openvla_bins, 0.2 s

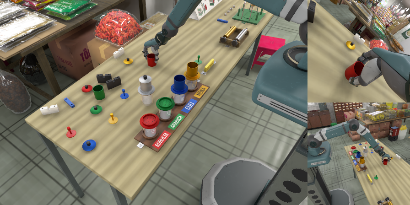R -12 -237 1266, 3 69 72, -73 -48 49, 45, tips 15 14 125, 24 74 125, 6 74 126. Base. Camera 775, -5 -70 -71

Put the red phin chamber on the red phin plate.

128 128 128 128 128 128 80 128 128 128 127 129 128 128 129 128 128 128 128
